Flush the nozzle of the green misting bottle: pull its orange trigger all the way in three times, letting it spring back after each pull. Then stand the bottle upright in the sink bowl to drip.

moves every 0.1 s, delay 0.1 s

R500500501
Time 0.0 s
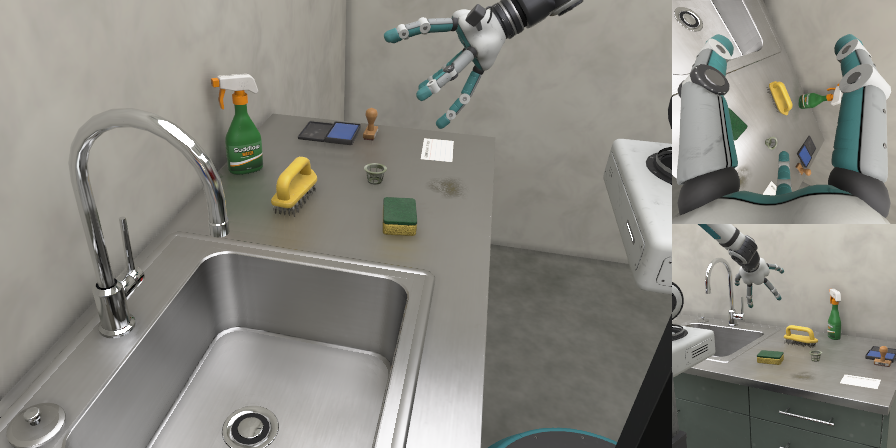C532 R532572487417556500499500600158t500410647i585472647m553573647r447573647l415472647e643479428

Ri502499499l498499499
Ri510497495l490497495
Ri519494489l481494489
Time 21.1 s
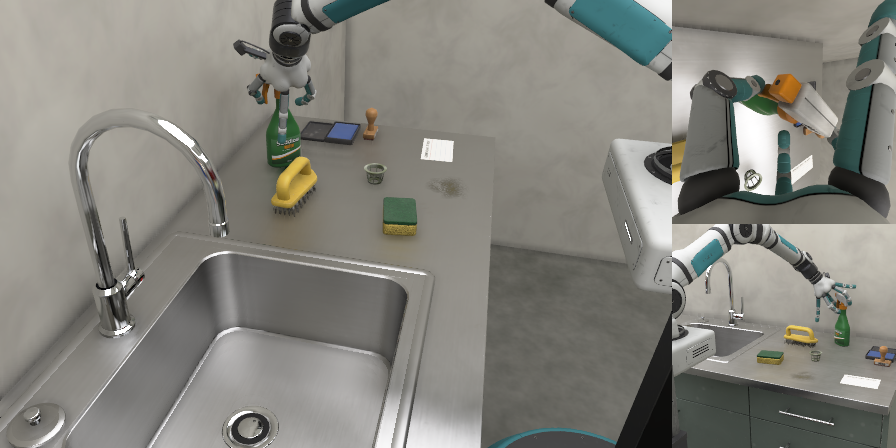C532 R470606558485576563594490534079t500452647i609465633m532546647r478531646l390464632e564522474

R502499500t500525491i495501504m486478495r510486493l505502504
Rt500525491i494502505m484475493r509488494l505502504
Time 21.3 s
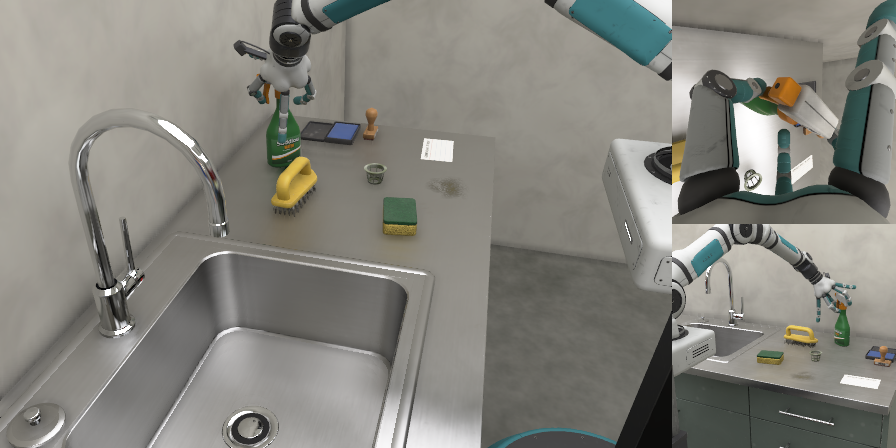C532 R470606558486576563593489534067t500459645i607465634m532546646r484522642l396466637e564522474

R501498499t500521493i494502504m483473493l503501502
Ri495502504m483472492r503495499l501500501
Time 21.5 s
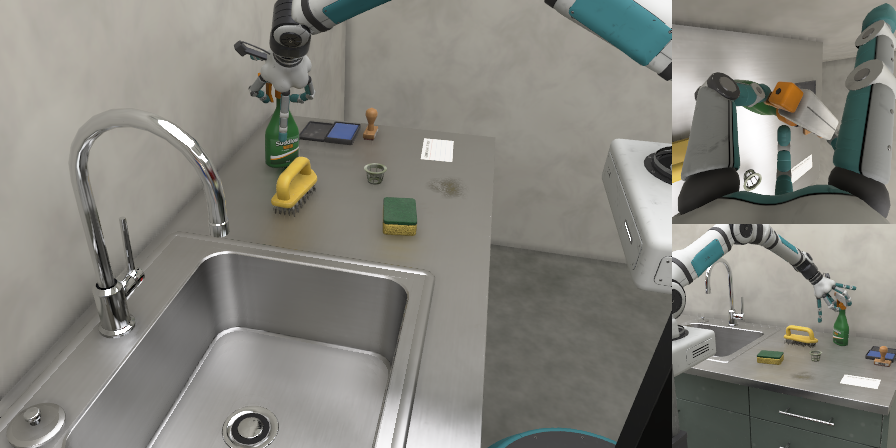C532 R470606558486576563593489534057t500464644i603466637m530544646r488517639l400468640e564522474

Rt500517494i496501503r502497500
Rt500518493i495502503m485473492l499500499
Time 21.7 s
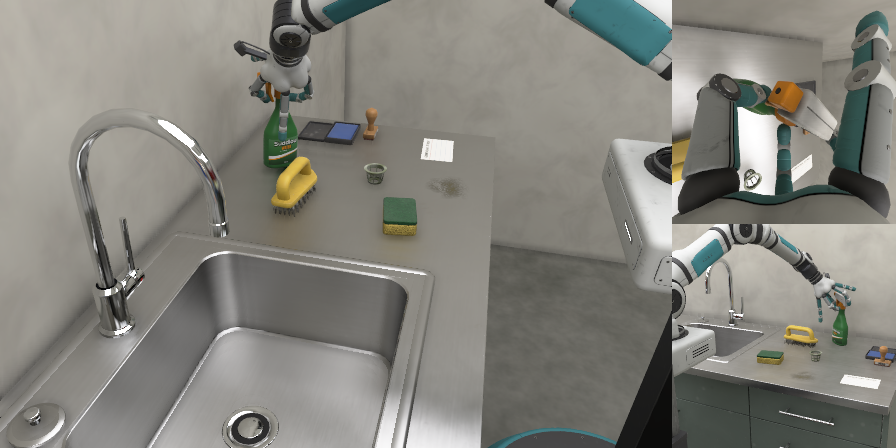C532 R470606558486576563593489534056t500463645i601467639m528544646r489515639l401468641e564522474

Rt500519493i498501501m485473492r502498500
Rt500510497i501500500m493486498r501500500
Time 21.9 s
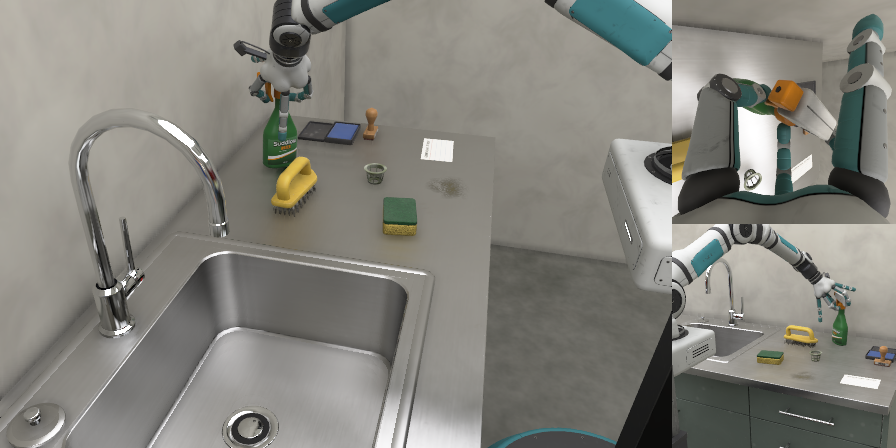C532 R470606558486576563593489534055t500463645i597468641m528544646r490514639l403468642e564522474

Rt500499500m501500500r499501500l498499499
hold
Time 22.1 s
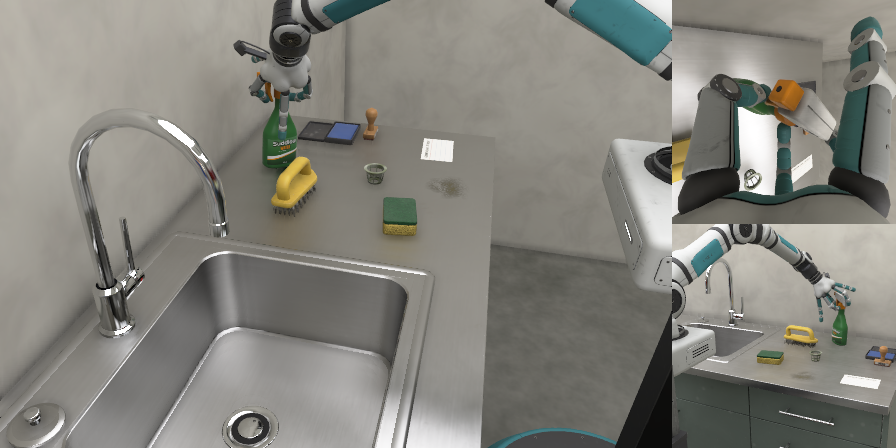C532 R470606557485576563593490534057t500461646i600468640m528546647r490514639l405469643e564522474

Ri502499499m501499500r498502500
Rt500504499
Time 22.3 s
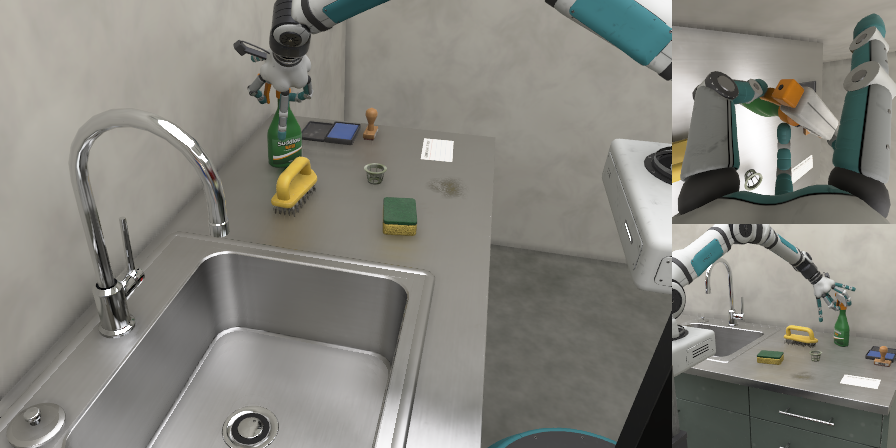C532 R470606558485576563594490534066t500456646i601467639m532551646r489515639l403468642e564522474

Rt500504498m498495500r499502500
Rt500500498m500497499r496505501l498499498
Rt500495499i505498496m504499500r489515505l491497494
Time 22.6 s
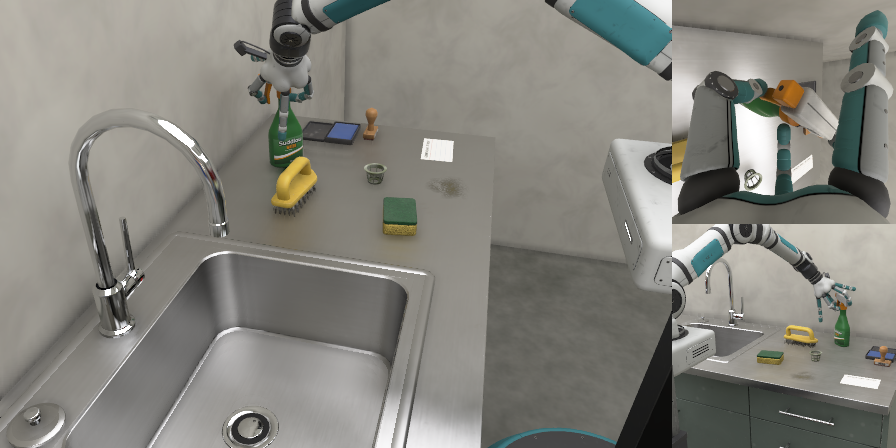C532 R470606558485576563594490534067t500456646i602467639m532551647r488516639l402468642e564522474

Rt500489500i508497493m507502500r484522506l492498494
Rt500484501m510506500r482525506l487496489
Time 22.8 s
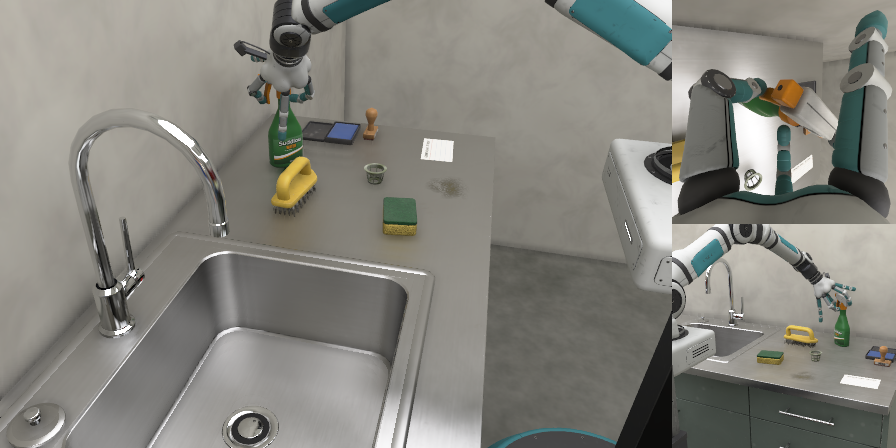C532 R470606558485576563594490534075t500453645i603466637m533550646r483523642l401468640e564522474

Rt500486501i507498494m509508500r485521503l491497492
Rt500492501i507498494m504505500r490514502
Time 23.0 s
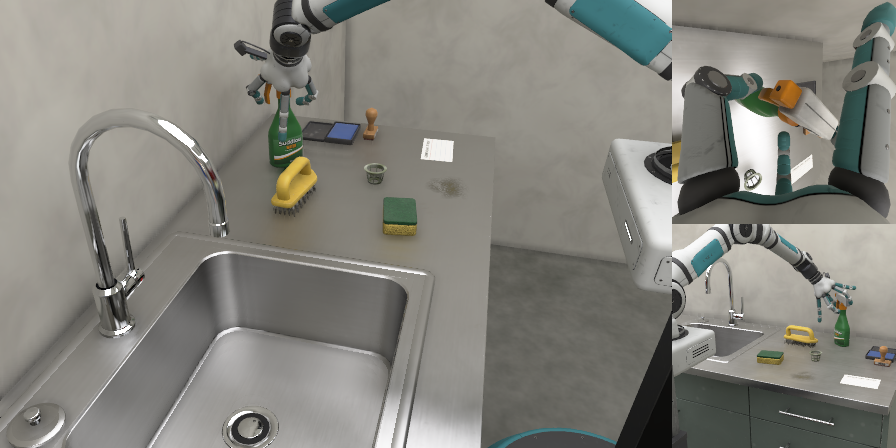C532 R470606558485576563594490534092t500446646i606465635m538552647r474535645l398467638e564522474

Rt500498500i507498494l495498496
Ri503499497m498499500
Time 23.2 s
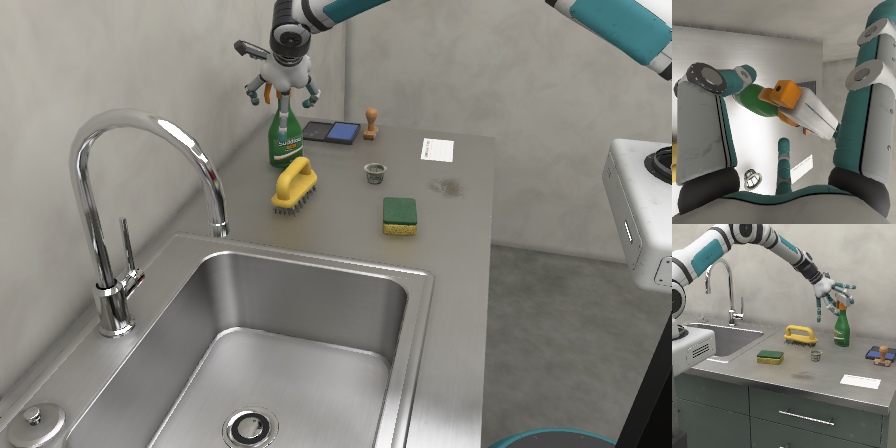C532 R470606558485576563594490534111t500438646i611464631m542557647r466547647l395466636e564522474

R502492496499499500500m498498500r499502500l496499496
R504480490496496500500i501500499m498497500l496499496
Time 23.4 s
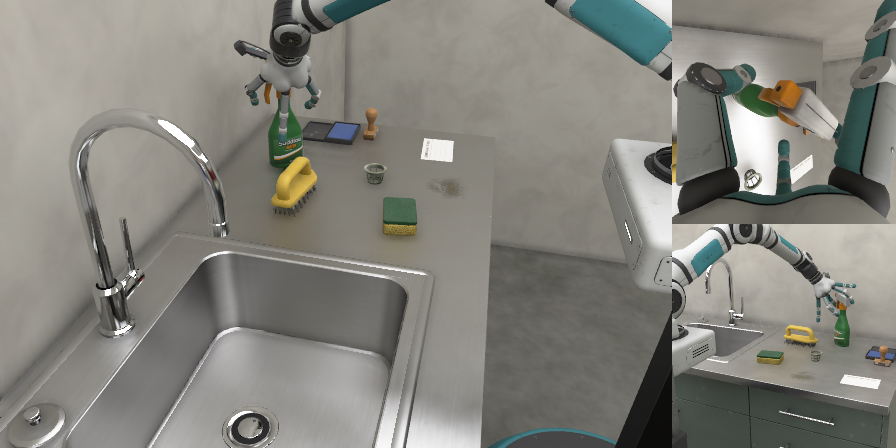C532 R470606557485576563593490534112t500439646i612464630m541557647r465548647l392465634e565521474

R506469486493492501500i503499497m498497500l496499496
R507464487491489502500i503499497l496499497
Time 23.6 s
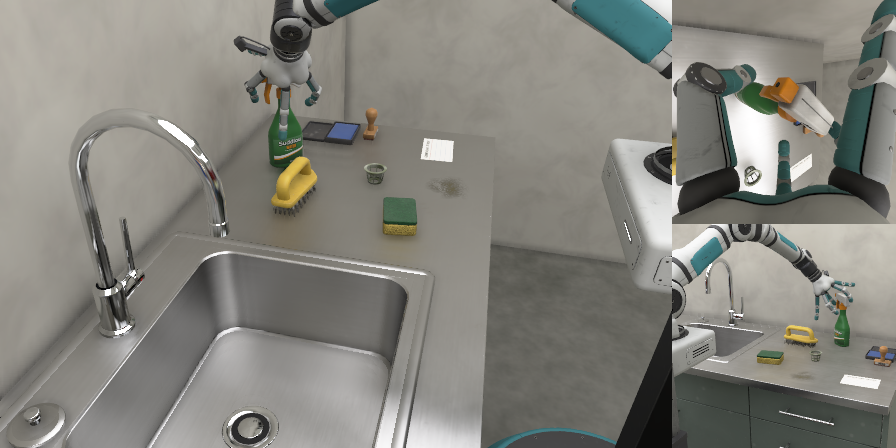C532 R471601555483578560592491538111t500439646i610464631m540555647r464549647l393465634e568515473

R506465496490487501500m498498500
R505467510490486501500m498498500l496499496
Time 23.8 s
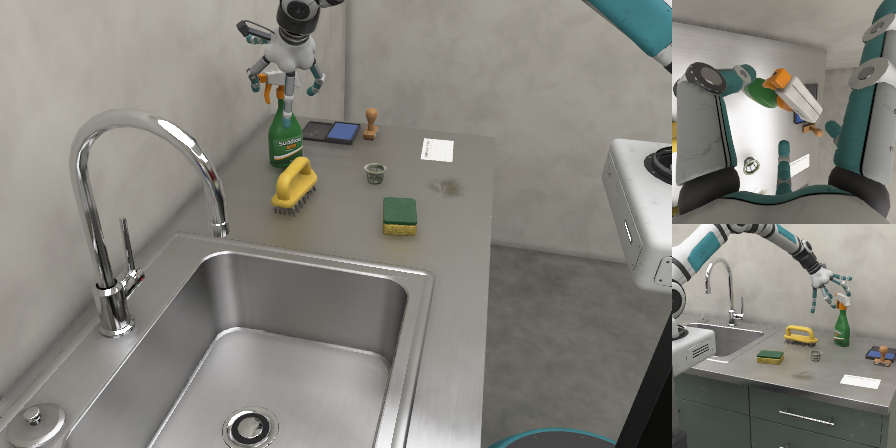C532 R472595552478581554589494545110t500439646i611464631m540554646r464549647l392465634e571512472

R504472522490486503500t500503500m498497500r502497499l497499497
R504477530490487503500t500507500m496495500r504495499
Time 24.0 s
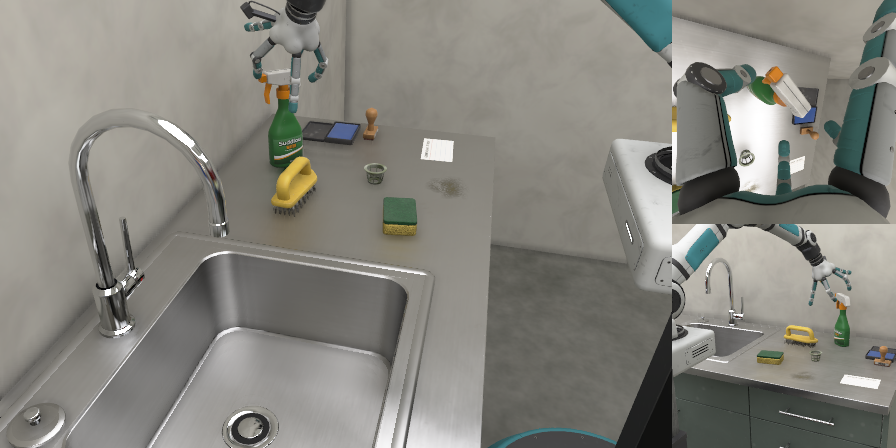C532 R472586555471585544583500556109t500439646i611464631m538553646r464549647l389464631e576509476

R503484525496481498500t500510500m495493500r506492500
R501493512507470492500t500511500m494491500r506491500
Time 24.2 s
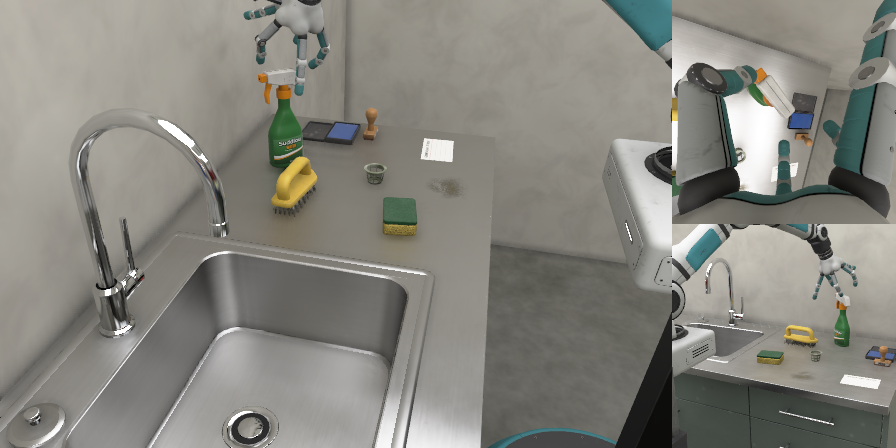C532 R473582561465587535576505564102t500443646i611464631m536550646r467546646l388464630e576512481

R501498502514463487500t500511500m493491500r507490500
R501498498516461486500t500511500m493490500r507490500
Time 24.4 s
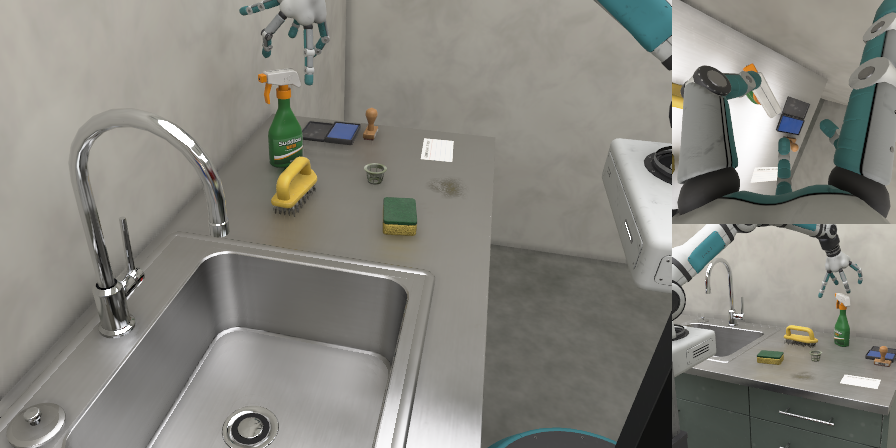C532 R473581563464587532564498577092t500448646i611464631m534547646r469543646l388464629e576512481

R501499499516461486500t500511500m493490500r507491500
R502499500516461486500t500510500m493490500r506491500
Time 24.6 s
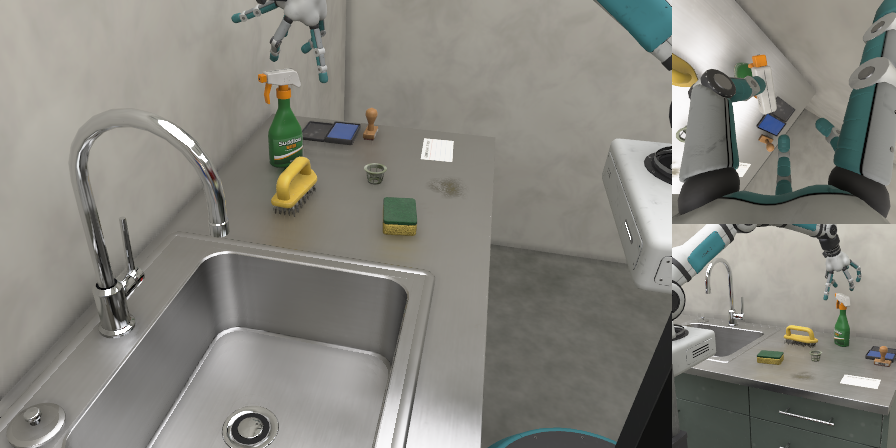C532 R473581563464587532538482591079t500455646i611464631m530541647r473537646l388464629e576512481

R501502500511466490500t500504500m493490500r503496500
R500505500501477497500t500503500m497496500r502497500
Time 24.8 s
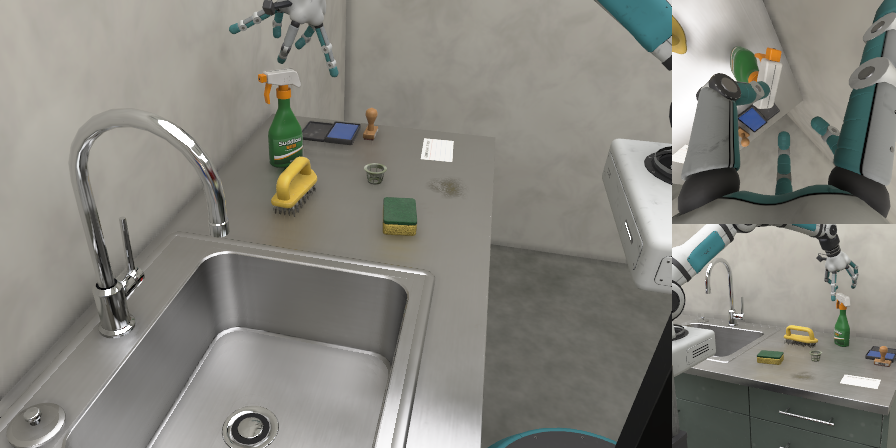C532 R473581563464587532507468595065t500461646i611464631m526536647r477532646l388464629e576512481

R500509500493484502500m497496500
R499510500490486505500t500502500i501500499m499499500r501498500
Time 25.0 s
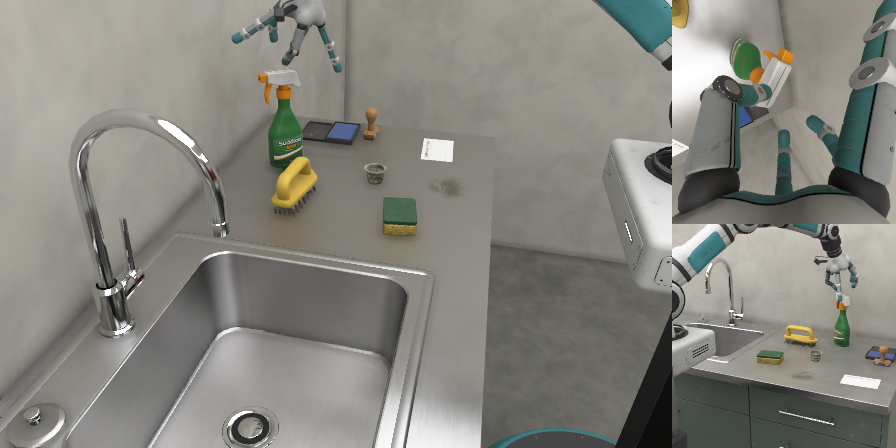C532 R472583563460588525486468594058t500464646i611464631m522531647r478530646l388464629e577515485

R499510500491486506500t500507498i499500501m496495498r504494498l503501503
R499509500491486506500t500501500i501500498m499499500r501499500l500500499
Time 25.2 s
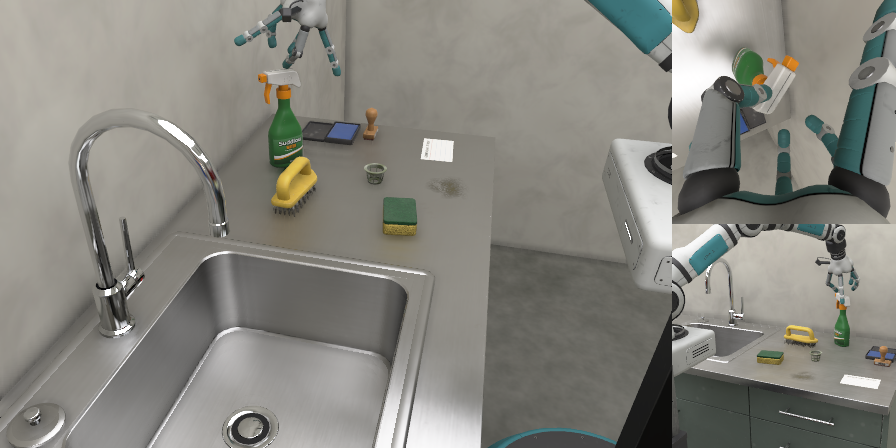C532 R472585562456588516480473594056t500464646i611464631m522530647r479529646l388464629e577516487

R500509500491487506500t500503499i501500499m497497499r502497499l501500501
R499509500492487506500t500497501i503499497m501501501r499502501l498499498
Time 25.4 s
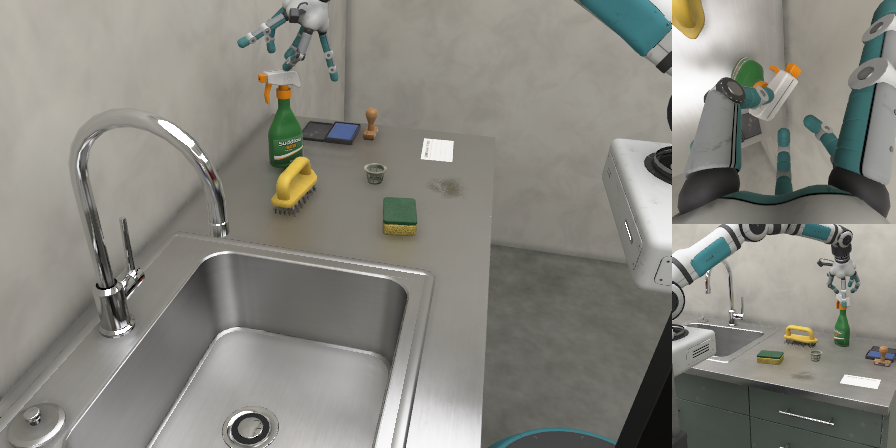C532 R471588562450587503469479593050t500468646i610464632m520528646r481526646l389464631e577523492

R499508500493487506500i503499498r499502501
R500508499493489506500i504499496m501501501
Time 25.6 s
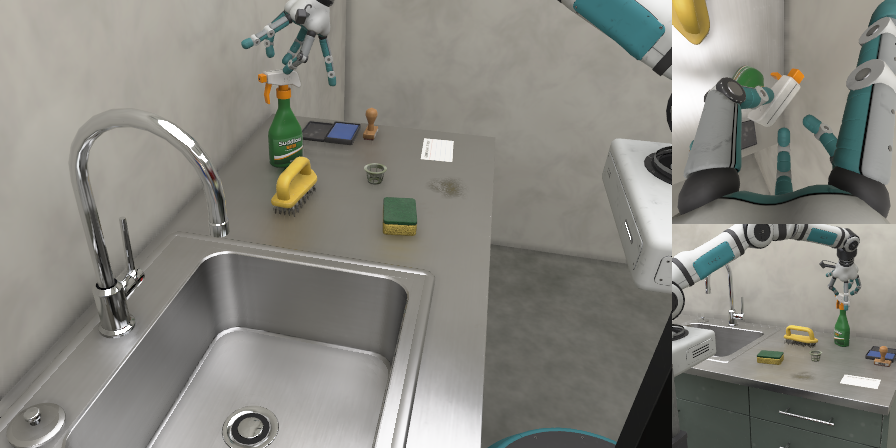C532 R471589562447585495463482591050t500467646i610465632m520527646r481526646l388464630e576525494

R499510499495493504500i502499498
R498514498498497502500
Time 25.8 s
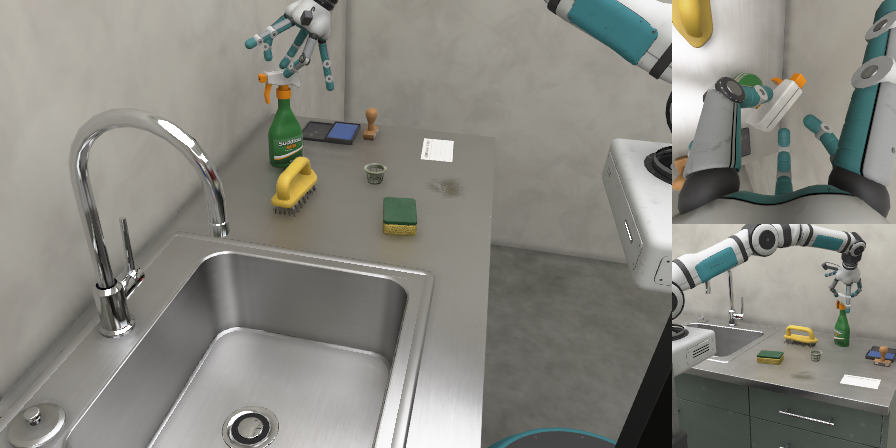C532 R470592562444582485454485588054t500465646i612464630m521528647r480528647l387463629e576533499

R498513498499499501500
R499506498
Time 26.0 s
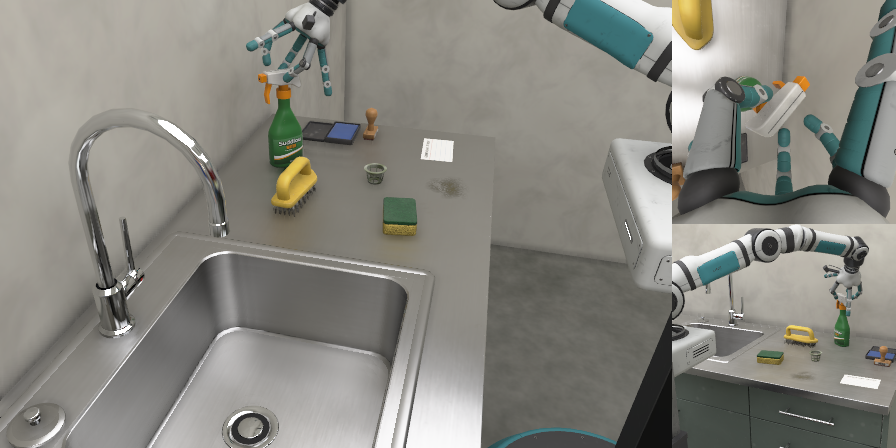C532 R469595562444581483453486587054t500465646i613463629m521529647r480528647l387463629e575536499

hold
hold
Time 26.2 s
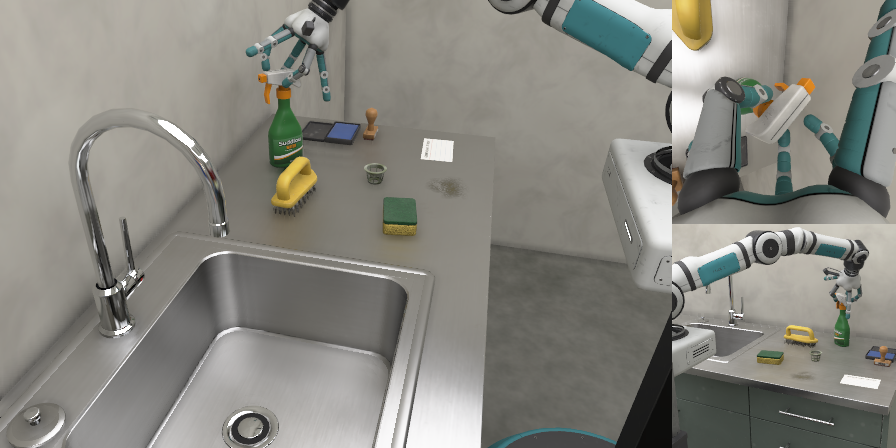C532 R469596562444581482453486587054t500465646i613463629m521529647r480528647l387463629e575536499

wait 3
R501499498
hold
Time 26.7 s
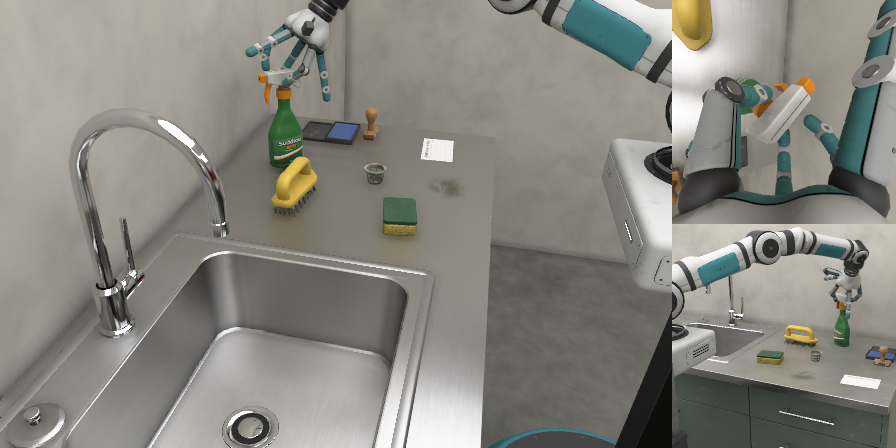C532 R469596562444581482453486587054t500465646i613463629m521529647r480528647l387463629e575536499

hold
hold
R506498499t500503500m498497500r502497500
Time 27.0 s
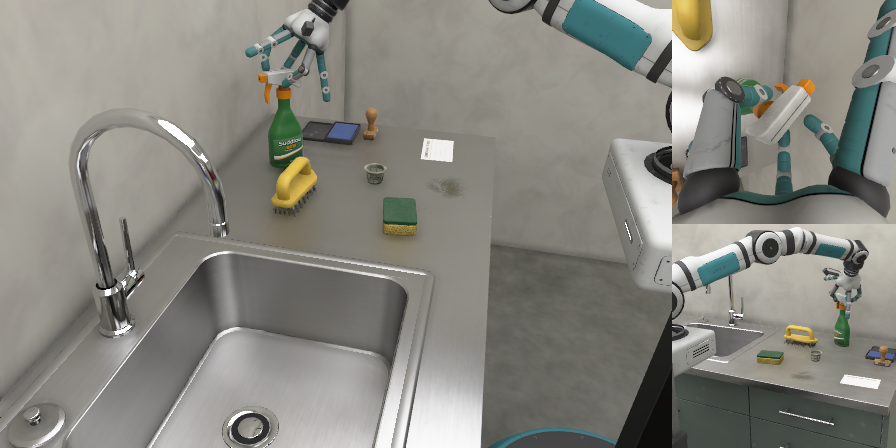C532 R469596561444581482453486587054t500465646i613463629m521529647r480528647l387463629e575536499

R509498499501500500500t500502499m498497499r502498499l501500500
R507498499t500510497i498501502m494492497r506492497l503501503
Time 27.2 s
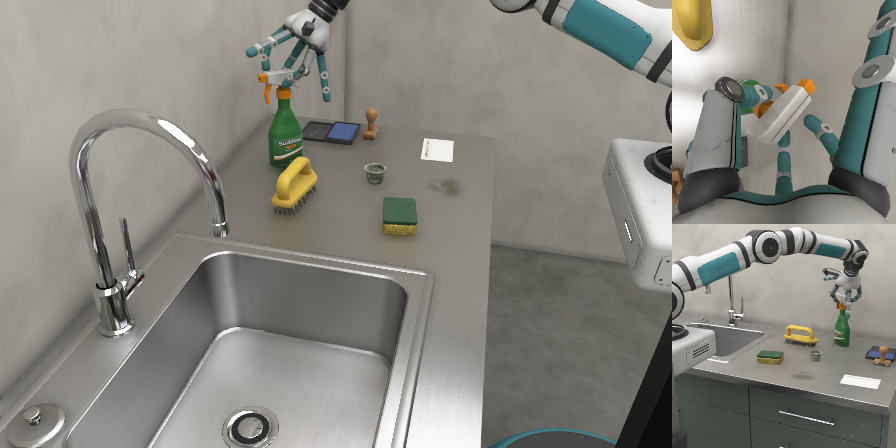C532 R470596562444581483453486587051t500467646i613463629m520528647r480527647l387463629e576533499

R503499499t500501501i500500499m499498500r501498500l499500500
Rt500502502i500500499m498497501r502497501l499500499
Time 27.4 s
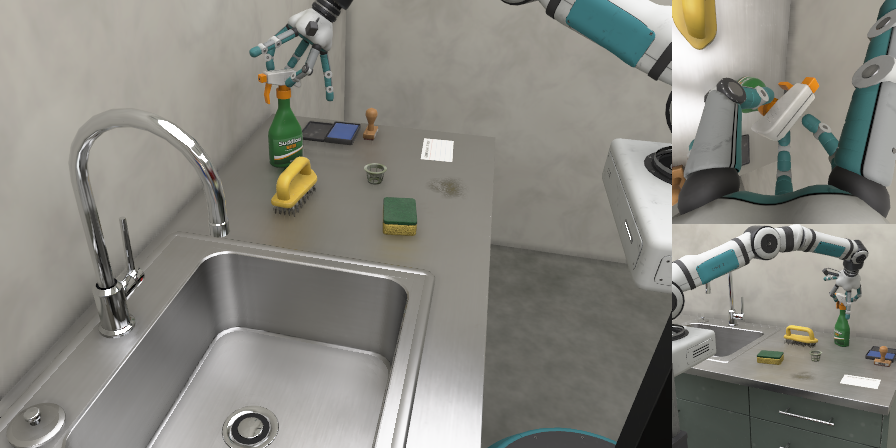C532 R471596562444581483453485587047t500469645i613463629m518525646r482525646l388463630e576532499

Rt500501502i501500499r501499502
Rt500504500m498497500r502497500
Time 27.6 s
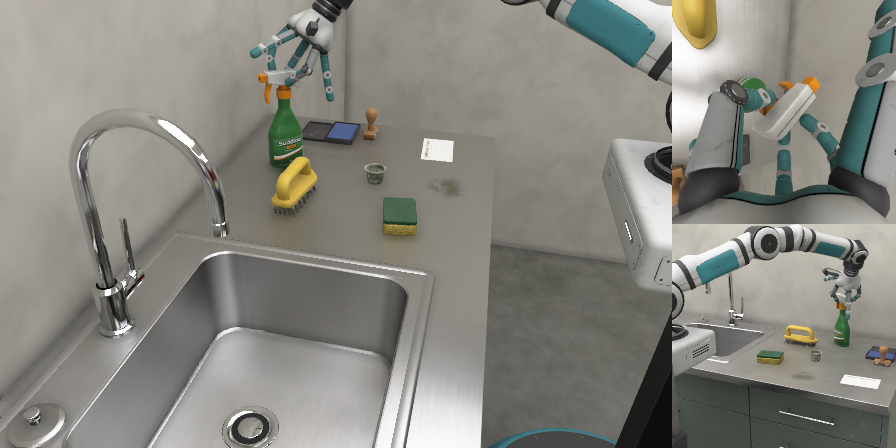C532 R471596562444581483453486587043t500470647i612464630m517524647r483523646l388464630e576533499

Rt500506500m497496500r503496500
Rt500505500m497496500r503495500
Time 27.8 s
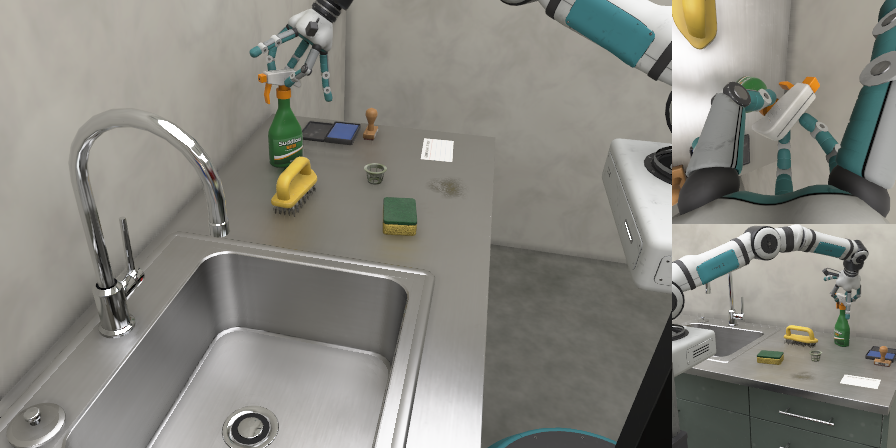C532 R471596562444581483453486587038t500473647i613463629m516522647r484522647l391464632e576533499

Rt500505500m497496500r503496500
Rt500505500m497496500r503496500
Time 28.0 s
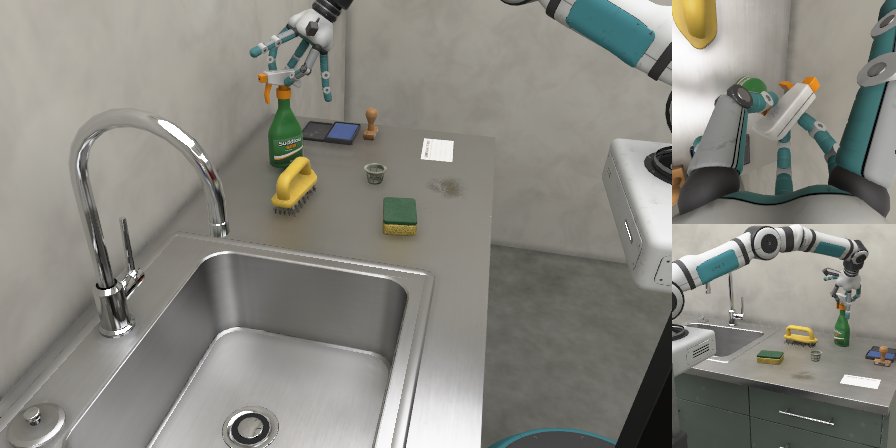C532 R471596562444581483453485587033t500476647i613464629m515520647r486520647l391465633e576533499

Rt500505500m497495500r500500499
Rt500505500m497495500
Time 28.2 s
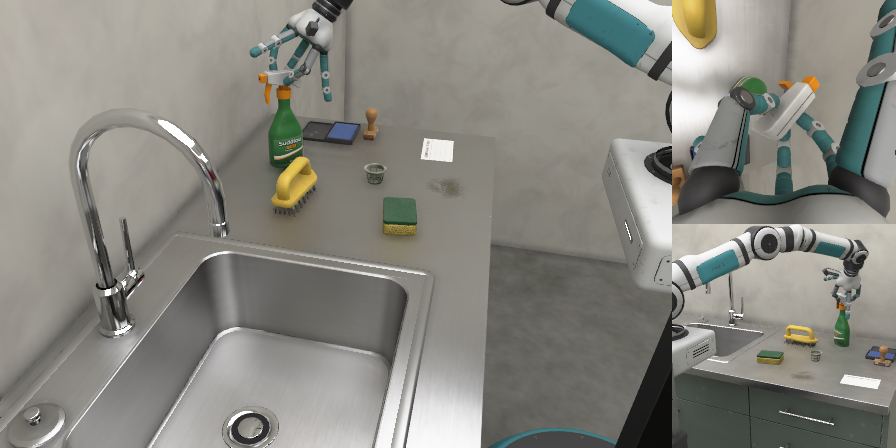C532 R471596562444581483453485587028t500479647i613464629m513518647r487518647l391465633e576533499

Rt500505498m497496498r503495498l496499497
Rt500513492i496501504m492489492r509487493l499500499
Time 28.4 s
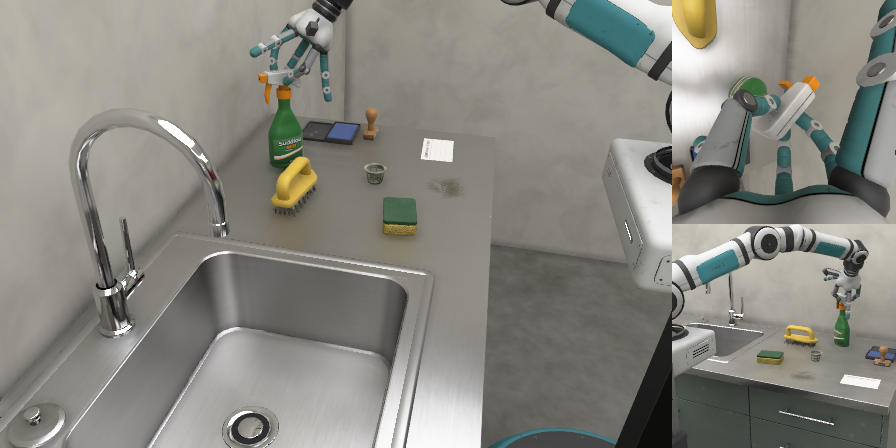C532 R471596562444581483453485587027t500480647i613464629m513518648r487519647l391465633e576533499

Rt500521486i494502505m488483487r513481489l502501502
Rt500523485i494502505m487482487r513482488l506502505
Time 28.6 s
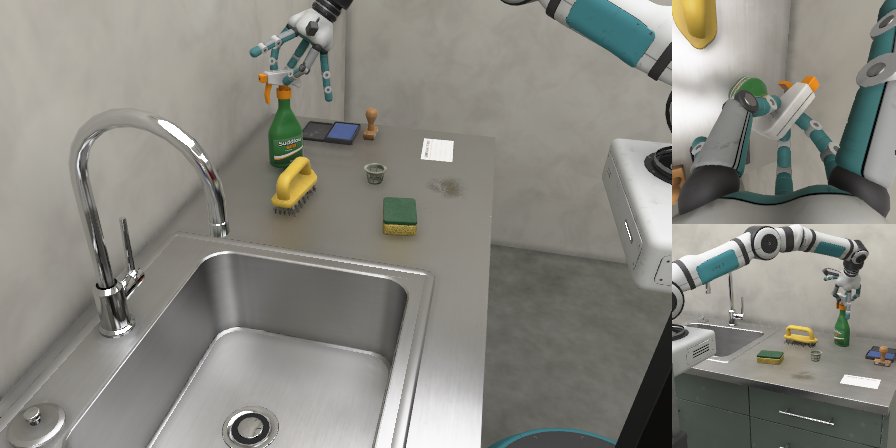C532 R471596562444581483453486587023t500481646i611464631m511517647r489517646l390464632e576533499

R502497499t500523485i494502505m489482488l506502505
R503488498i494502505r511483489l506502505
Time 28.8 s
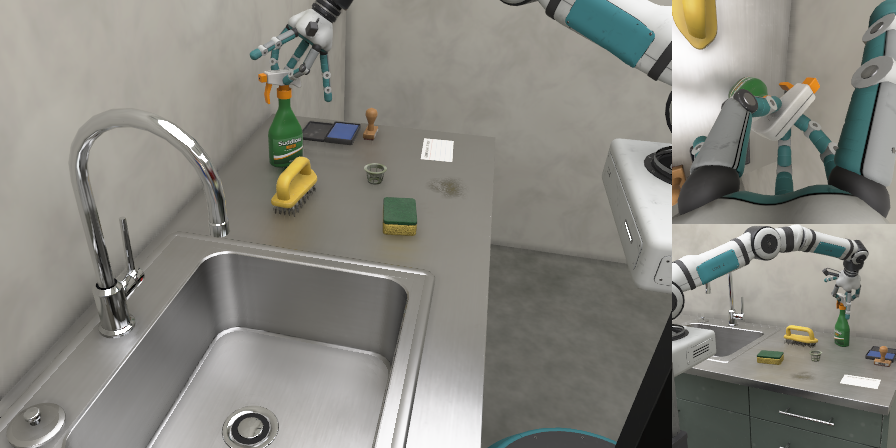C532 R471596562444581483453486587022t500482646i607465634m510516646r490516646l392465633e576533499

R504476497i494502505m491482488r510483489l506502505
R505461495i494502504l506502504
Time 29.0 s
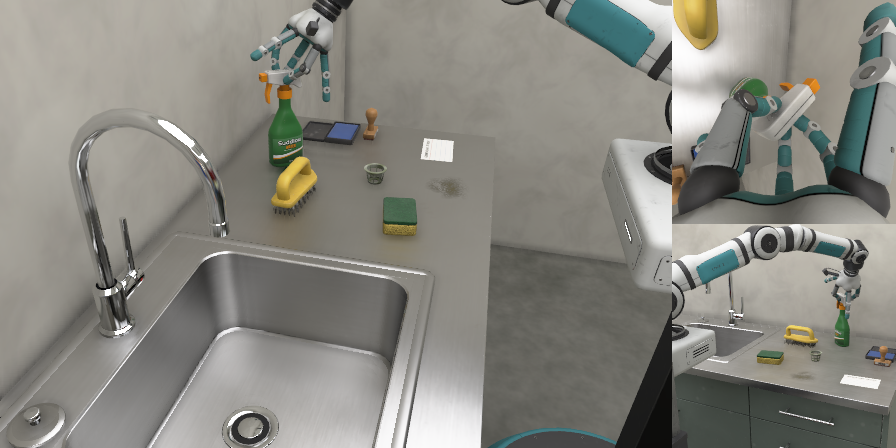C532 R471594561444581483453486587021t500482646i604466637m509516646r490516645l396466637e577530498

R507452494i495502504l503501502
R508448491500499500500m492482489r509483490l502500501
